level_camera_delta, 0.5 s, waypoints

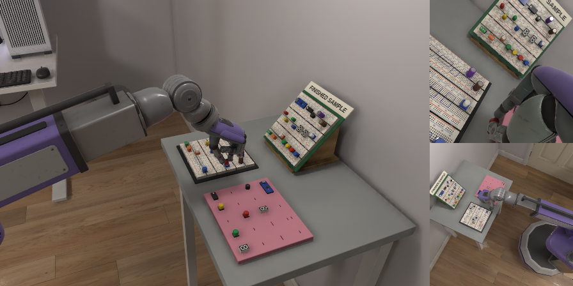R 26 507 685, -2 100 -1, 94 2 35, 0, tips 15 37 122, 16 58 121, 7 34 79, -9 30 72, -17 31 64. Camera 1379, 0 56 83, 100 1 0

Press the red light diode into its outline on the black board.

R466501629499499503500t501505498i500497499m500500500r500500499l501500501
